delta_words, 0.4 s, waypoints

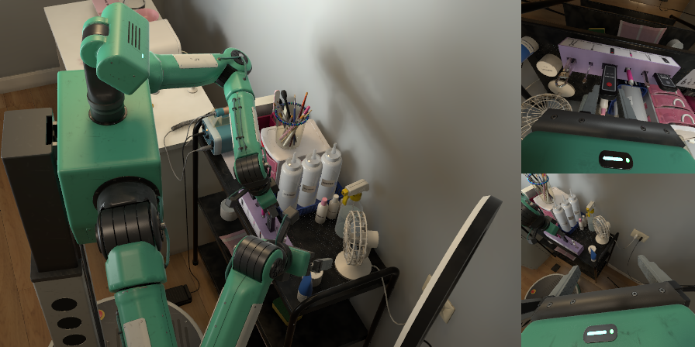R 168 1066 771, 49 67 55, 85 -25 -46, 110. L 135 1378 1160, 34 93 16, -40 -1 92, 33. Base. Camera 1527, 6 73 68, 100 -8 0

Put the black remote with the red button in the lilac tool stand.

R right 0 tipaway 0 L right 1 down 10 away 1 tipaway 0 close 6 B500500500
